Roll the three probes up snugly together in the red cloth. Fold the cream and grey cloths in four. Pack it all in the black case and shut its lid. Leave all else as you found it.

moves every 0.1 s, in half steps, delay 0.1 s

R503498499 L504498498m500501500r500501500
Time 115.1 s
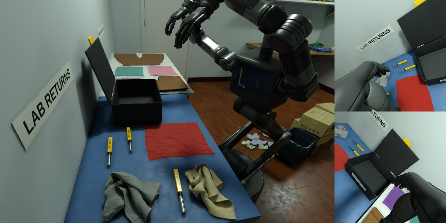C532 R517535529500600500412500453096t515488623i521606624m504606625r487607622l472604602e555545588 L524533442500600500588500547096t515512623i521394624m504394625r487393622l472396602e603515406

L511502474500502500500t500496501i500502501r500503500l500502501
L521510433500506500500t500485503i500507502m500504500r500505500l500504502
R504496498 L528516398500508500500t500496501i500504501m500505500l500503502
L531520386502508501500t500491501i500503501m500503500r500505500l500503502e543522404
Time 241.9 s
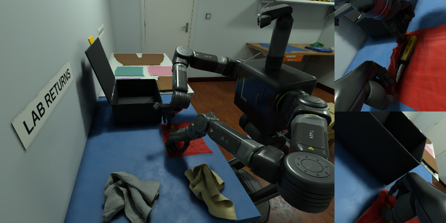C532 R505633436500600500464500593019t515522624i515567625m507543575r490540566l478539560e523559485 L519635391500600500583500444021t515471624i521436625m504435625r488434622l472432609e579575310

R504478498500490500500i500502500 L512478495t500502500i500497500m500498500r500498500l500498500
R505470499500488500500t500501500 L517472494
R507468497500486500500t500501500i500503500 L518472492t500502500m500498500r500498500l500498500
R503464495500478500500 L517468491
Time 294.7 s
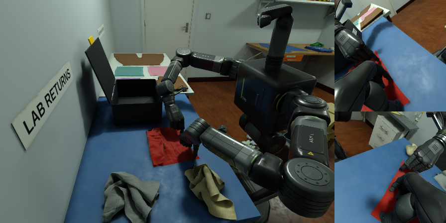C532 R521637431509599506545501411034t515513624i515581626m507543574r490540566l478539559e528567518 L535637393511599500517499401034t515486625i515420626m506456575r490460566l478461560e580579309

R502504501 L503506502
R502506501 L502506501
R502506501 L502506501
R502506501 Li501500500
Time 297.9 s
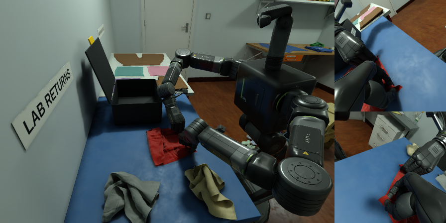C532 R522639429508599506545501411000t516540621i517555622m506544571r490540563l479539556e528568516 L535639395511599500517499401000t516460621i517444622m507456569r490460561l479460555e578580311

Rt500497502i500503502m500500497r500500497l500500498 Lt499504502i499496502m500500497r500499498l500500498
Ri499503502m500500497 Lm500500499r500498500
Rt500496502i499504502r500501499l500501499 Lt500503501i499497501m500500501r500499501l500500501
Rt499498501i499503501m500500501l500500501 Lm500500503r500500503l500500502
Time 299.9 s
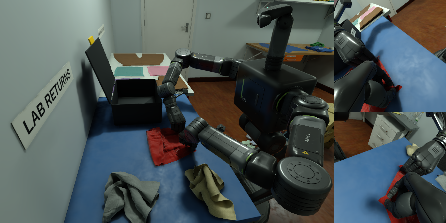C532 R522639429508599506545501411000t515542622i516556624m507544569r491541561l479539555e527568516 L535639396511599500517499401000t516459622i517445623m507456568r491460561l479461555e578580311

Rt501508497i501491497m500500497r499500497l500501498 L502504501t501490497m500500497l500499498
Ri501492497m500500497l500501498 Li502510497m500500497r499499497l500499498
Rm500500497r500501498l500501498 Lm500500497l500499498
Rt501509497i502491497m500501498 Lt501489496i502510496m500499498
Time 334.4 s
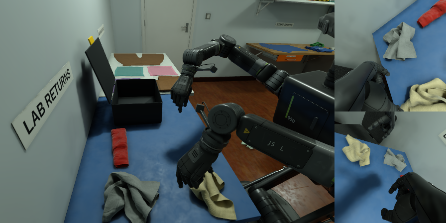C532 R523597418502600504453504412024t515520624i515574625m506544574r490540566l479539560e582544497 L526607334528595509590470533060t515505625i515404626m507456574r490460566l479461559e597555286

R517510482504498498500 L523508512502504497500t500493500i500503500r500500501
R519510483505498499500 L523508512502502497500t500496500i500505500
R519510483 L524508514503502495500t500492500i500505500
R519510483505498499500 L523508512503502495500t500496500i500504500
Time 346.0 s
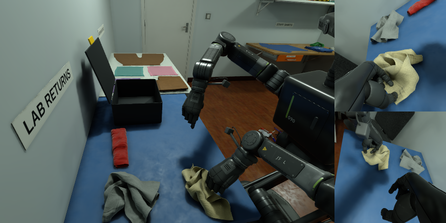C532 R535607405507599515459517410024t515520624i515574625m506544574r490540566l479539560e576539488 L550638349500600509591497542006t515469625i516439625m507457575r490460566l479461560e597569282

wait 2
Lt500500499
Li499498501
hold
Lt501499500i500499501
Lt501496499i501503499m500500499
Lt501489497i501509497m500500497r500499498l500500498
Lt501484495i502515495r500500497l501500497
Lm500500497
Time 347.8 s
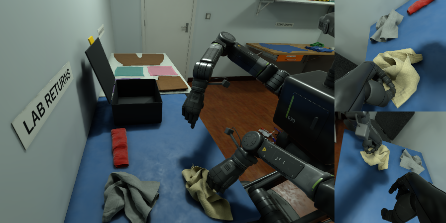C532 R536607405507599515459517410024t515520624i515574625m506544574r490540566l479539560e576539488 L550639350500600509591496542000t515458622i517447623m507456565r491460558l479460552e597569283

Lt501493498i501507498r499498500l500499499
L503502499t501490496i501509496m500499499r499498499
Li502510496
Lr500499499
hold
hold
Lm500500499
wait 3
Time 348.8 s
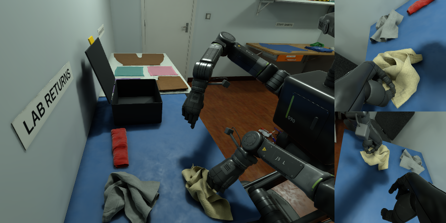C532 R535607405507599515459517410024t515520624i515574625m506544574r490540566l479539560e576539487 L550638350500600509591496542000t515458622i517448623m507455562r490457556l478459551e597569283

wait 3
R502498497500508500500 L502490497
R501498494498514496500t500501500 L502478497
R501498491496518495500i500499500 L503468495t501495498i500505498m500500502r500501502l500500501
R499498490495520497500 L503466495502502501500t501503501i499497501m499501507r500504504l500501503
R498502485494524499500t501504500i501496500l500500499 L504460481500510500500t500511502i498490502m499500507r500502508l500501505
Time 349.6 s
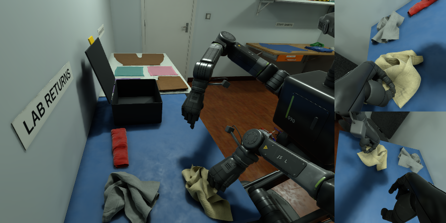C532 R535607404510599513453516413023t515521624i515574625m506544574r490540566l479539560e576539487 L550635349500600509591496542000t515458622i517448623m507455563r490457557l478459551e598567282

R498506476492528498500t500501500i500499500l501500500 L504454465501518498500t500509502i499491502m500501508r500501507l500501504
R497512470490532497500t500504499i500496499 L504452454502522497500t500511502i499489501
R498512468490532497500t500499500i499501500l500500501e488502481 L505452452503524495500t500504501i499496500m500501504r500500502l500500502
R497512470492532498500t500503500i500496500r500500499l500500499e488504481 L504452454503524495500t500507500i499493500e557476459
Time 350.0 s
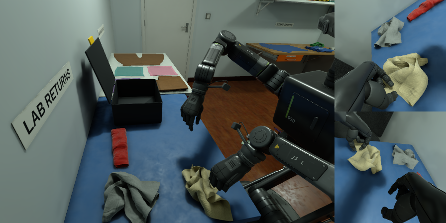C532 R535609400514599506438513422020t515523624i515571625m506544574r490540566l479539560e575537485 L551627344502600510594495533006t515468624i516438625m507457573r490460565l478460556e605563275

R497512470490532497500t500499501i500500501r500501500l499500500e485506482 L503452455502524497500t500502500i500499500r500500501e551476465
R499514467489534498500t500504500i500496500l500500499e486504480 L502462457500524496500t500506500i500494500l501500501
R499520462487538502500t500499500i500501500l500500501e480516479 L504474458496526495500t500502500i500498500
R499522458486540503500e478516471 L504482458494528494500t500505500i500495500
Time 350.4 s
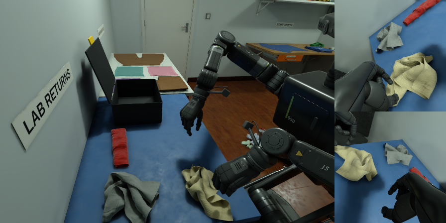C532 R534612394516599497423510437017t515524624i515570626m506544574r490540566l478539559e573538481 L551619335507599510598492517014t515474624i515433625m506457574r490460566l478460558e616559268

R499524458487540502500i500501500 L502484457494526494500t500502500i500498500l500501501
R501522459487540502500 L502484457496526495500t500504500i500496500
R501522459487540502500t500501500 L501482459495526497500t500502500i500498500
R501522459486540501500t500501500 L503484460495526497500t500504500i500496500
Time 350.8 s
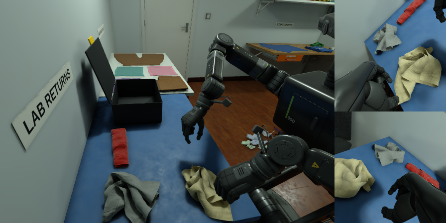C532 R533616386512598485409505459019t515524624i515570625m506544574r490541566l479539560e569540475 L552616327512599505599488500020t515478624i515429625m506457574r490460566l478461559e622559264

R500524461486542501500t501500500 L503484460494526494500t500502500i499498500
R500524461486542503500t500504499i500496499r500500499l500500499 L503484460494528494500t500504500i499497500
R502522462487538502500t500499500i499500500r500499500 L504484463496526495500i500498500
R502520469492524502500t500505499i500496499r500500499 L504490474497516498500
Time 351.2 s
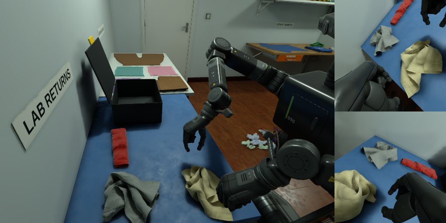C532 R532621378505596473401501485017t515525624i516569625m506544574r490541566l478539560e564544467 L552613319516599499597484482025t515481624i515425625m506457574r490460566l478461559e627559262

R502516480t501509498i501491498m500500497r500500497l501500497
R502516489t500499501i500501501m500499501r499500500l501500500e493508480
R503514490i499504501r500500501 L502498501500500500500
R503516490m500500502r500500502l500500502 L502498501
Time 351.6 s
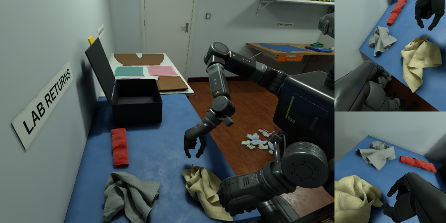C532 R532625373501595469400500495008t516531623i516564624m506544572r490540564l479539558e562548461 L552612316516599496596483476028t515483624i515424625m506457574r490460566l478461559e629559261

R503516490
R501510494t500499500i500501500
hold
hold
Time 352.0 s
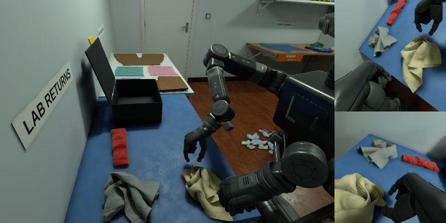C532 R532628371501595470400500495016t515525625i515569625m506544574r490540566l479539560e561550459 L552612316516599496595483475028t515483624i515424625m506457574r490460566l478461559e629559261

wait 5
R502498501
hold
hold
hold
R502506497500504500500
R501514494500508500500t500501500
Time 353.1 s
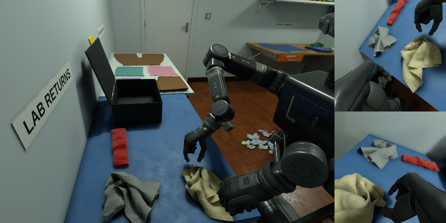C532 R532628371501595469400500495017t515525625i515569625m506544574r490540566l479539560e561550459 L552612316516599496595483475028t515483624i515424625m506457574r490460566l478461559e629559261

R501520491500510500500i500499500
R501520491500510500500
R502518492500508500500i500499500
R504518493500508500500t500501500i500499500
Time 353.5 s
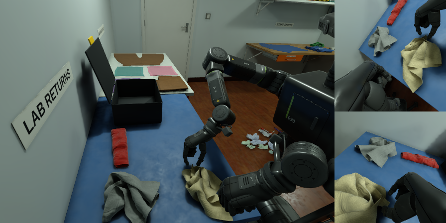C532 R532632369500595469400500501015t515526625i515568625m506544574r490540566l479539560e560552456 L552612316516599496595483476028t515483624i515424625m506457574r490460566l478461559e629559261

R501516494500506500500e496510484
R502516492500506500500e496510484
Re497508489
R504504498
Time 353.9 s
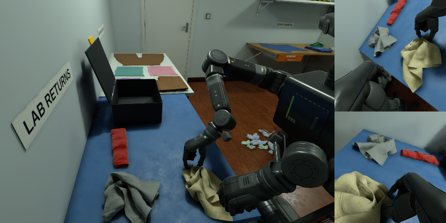C532 R532636368499595469400500506014t515526625i515568625m506544574r490540566l479539560e559554453 L552612316516599496595483475028t515483624i515424625m506457574r490460566l478461559e629559261

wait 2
Rt500502500i500499500
R502498501t500506499i500495499m500500499r500500499l500500499
Rt500502500i500498500m499500500r499500500l501500500
Rt500504499i500497499m500500499r499500500l501500500
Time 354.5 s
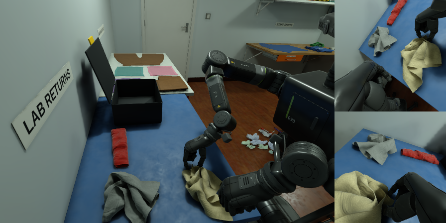C532 R532636368498595469400500506011t515529624i515567625m506544574r490540566l479539559e559555452 L552612316516599496595483475028t515483624i515424625m506457574r490460566l478461559e629559261

Rt501508498i501493498m500500498r500500498l500500498
R500500500t500501500i500498500m500500501r501500500l500500501
Rt500502500i500498500m500500501l501500500
Rt499496501i499504501l500500501
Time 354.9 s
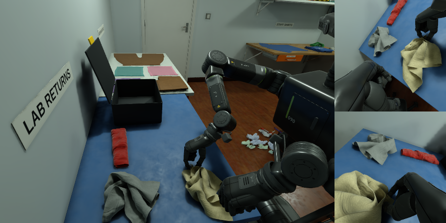C532 R532636368498595469400500506002t516535623i516561624m506543573r490540565l479539558e559555452 L552612316516599496595483476028t515483624i515424625m506457574r490460566l478461559e629559261

R502498501t499500500i500501500
Rt500507498i500494498m500500498r499500498l500500499
Rt500501501i500498501m500500501r499500500l501500500
Rt500499501m500500501r500500501
Ri500504501l500500501
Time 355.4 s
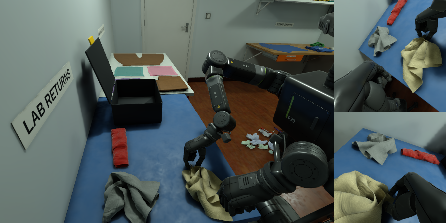C532 R532636368498595470400500506000t515536623i516560624m506543573r490540565l479539559e558555452 L552612316516599496595483475028t515483624i515424625m506457574r490460566l478461559e629559261

Rt500506499i500495499m500500499r500500499l500500499
Rt500501500i500498500m499500500r499500500l500500501
Rt500503499i500498499m500500499r499500500l501500500
Rt501508498i501492498m500500498r500500499l500500499
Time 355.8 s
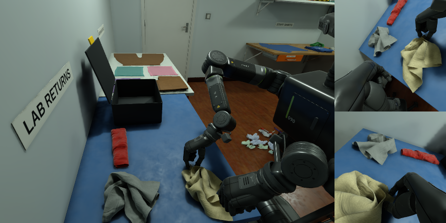C532 R532636368498595470400500506000t515537624i516559625m506543574r490540565l479539560e558555452 L552612316516599496595483475028t515483624i515424625m506457574r490460566l478461559e629559261

Rt500501500i500499500m500500501r501500500l500500499
Rt500504499i500496499m500500499r500500499
Rt501510497i502491497m500500497r500500497l501500498
Rt501513495i502487495
Rm500500497r500500497l501501497
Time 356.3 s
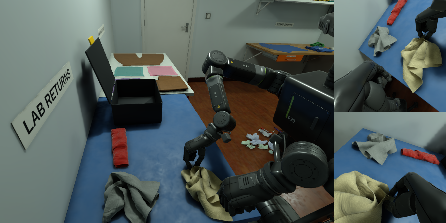C532 R532636368498595470400500506000t515540623i516555624m506544572r490540564l479539558e558555452 L552612316516599496595483475028t515483624i515424625m506457574r490460566l478461559e629559261

Rt501513495i502487495m500500497r500500497
Rm500500497l500500498
Rm500500497r500500497l500500498
Rm500500497l500500498
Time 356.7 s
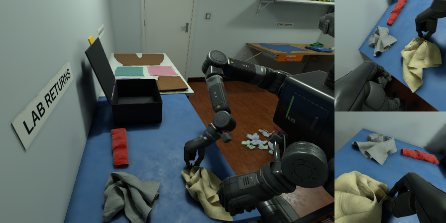C532 R532636368498595470400500506000t515540623i516555624m506544568r490540560l479540555e558555452 L552612316516599496595483475028t515483624i515424625m506457574r490460566l478461559e629559261

Rm500500497r500501497l500501498
Rm500500497l500501498
Rm500501498
Rm500501498r500501499l500501499
Rl500501499
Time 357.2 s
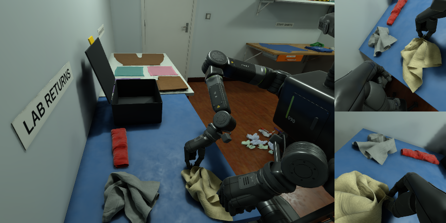C532 R532636368498595470400500506000t515540623i516555624m506545563r490541557l478541552e558555452 L552612316516599496595483475028t515483624i515424625m506457574r490460566l478461559e629559261

Rr500502499
hold
R501498503r499501499
R496492514500498500500
R494484526500496500500
R492478537500494500500e509484540
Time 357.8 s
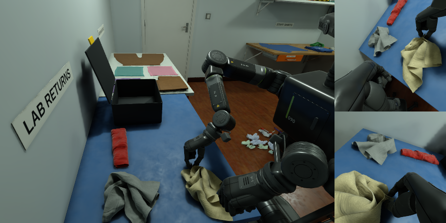C532 R531636369499595470400500505000t515540623i516555624m506545563r490543556l478542551e559555453 L552612316516599496595483475028t515483624i515424625m506457574r490460566l478461559e629559261

R494476538499494502500e511480544
R491468534501494503500e513476538
R491460532502494504500e515472534
R490456529504494505500
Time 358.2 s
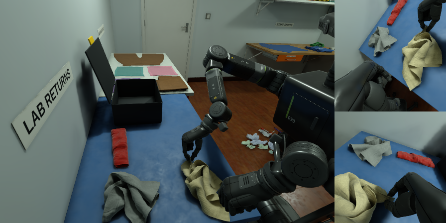C532 R530630376499595470400499501000t516540623i516555624m506545563r490543556l478542551e561551461 L552612316516599496595483475028t515483624i515424625m506457574r490460566l478461559e629559261

R493456528502494504500
R493456528501492505500
R492454530503492507500
R492454530503492507500
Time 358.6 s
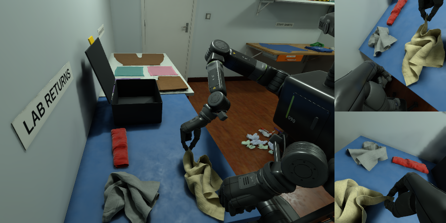C532 R527622382497596471400496496000t516541623i516555624m506545563r490543556l478542551e564546468 L552612316516599496595483476028t515483624i515424625m506457574r490460566l478461559e629559261

R491454527504494505500e520474528
R491454527502494504500e522474529
R491452527504494505500e522474525
R493448524503494507500e522476525
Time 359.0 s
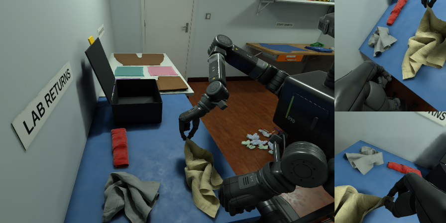C532 R525613388495596473401493492000t516541623i516555624m506545563r490543556l478542551e568541475 L552612316516599496595483475028t515483624i515424625m506457574r490460566l478461559e629559261

R494442518504494509500e521476519
R496438514503496511500e522474518
R497436512505496512500e521474515
R496436514505496512500e522474513
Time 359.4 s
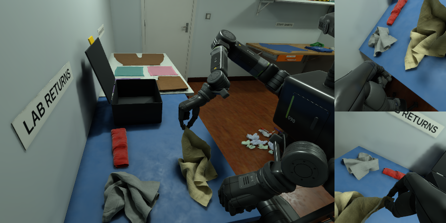C532 R524603392490596475402487488000t516541623i516555624m506545563r490543556l478542551e573536479 L552612316516599496595483476028t515483624i515424625m506457574r490460566l478461559e629559261

R495436513503496511500e522476513
R495438513503496511500
R496438511503496511500
R495436513505496512500
